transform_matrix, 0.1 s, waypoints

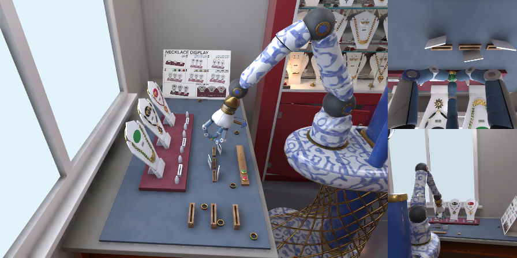R 539 16 969, 35 0 -94, 47 86 18, 16, tips 0 -17 133, 13 8 132, -13 8 132. Base. Camera 563 904 1602, 5 -83 -55, -100 -6 -1
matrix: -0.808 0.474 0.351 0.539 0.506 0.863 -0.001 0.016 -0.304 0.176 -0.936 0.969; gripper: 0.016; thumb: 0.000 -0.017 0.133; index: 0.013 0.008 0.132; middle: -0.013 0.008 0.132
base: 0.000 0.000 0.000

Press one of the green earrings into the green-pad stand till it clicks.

matrix: -0.701 0.411 0.582 0.628 0.508 0.861 0.003 0.051 -0.500 0.298 -0.813 1.003; gripper: 0.001; thumb: 0.000 -0.008 0.126; index: 0.001 0.001 0.123; middle: -0.001 0.000 0.123
